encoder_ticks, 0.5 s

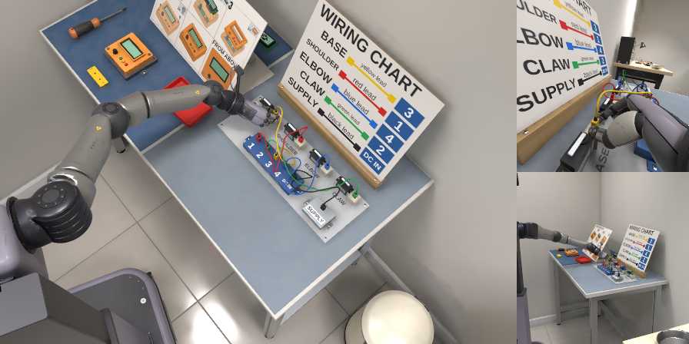R joints 72 25 -70 56 29 -36 135, 280 -731 45, 11 -69 -71, -94 -30 16, 2, tips 15 29 104, 14 50 105, 6 37 53, -8 36 47. Torso joints 811. Base. Camera -394 -377 1286, 38 -18 -91, -38 -93 2
2863,2329,1257,2688,2380,1642,3585,2,15,29,104,14,50,105,6,37,53,-8,36,47,811,0,0,2048

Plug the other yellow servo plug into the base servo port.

2860,2330,1258,2683,2380,1640,3587,10,14,22,104,13,54,105,6,37,53,-8,36,47,811,0,0,2048
